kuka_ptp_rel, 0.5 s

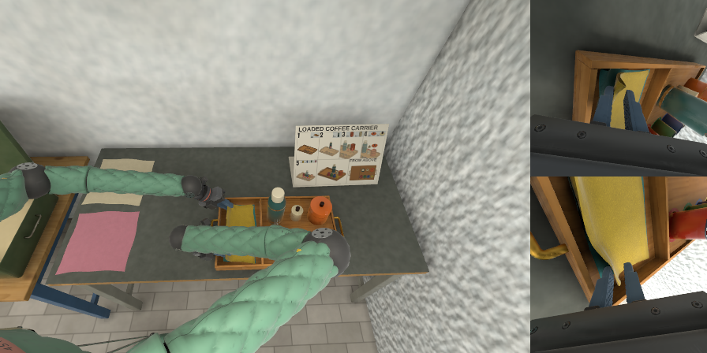R joints 72 41 -118 119 46 -102 76, 552 -267 871, 16 -62 -77, 19 -74 64, 17. L joints 62 17 -94 85 66 -37 85, 756 -213 871, 16 -62 -77, 20 -74 64, 17. Torso joints 874. Base. Camera 233 -463 1902, 57 10 -82, 22 -98 3

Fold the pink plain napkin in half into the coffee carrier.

R: PTP_REL {A1 1.62, A2 0.14, A3 2.44, A4 3.67, A5 3.68, A6 0.17, A7 0.71}
R: GRIP(27.7)
L: PTP_REL {A1 2.85, A2 2.72, A3 -0.10, A4 5.14, A5 -0.12, A6 -5.73, A7 3.12}
L: GRIP(26.1)
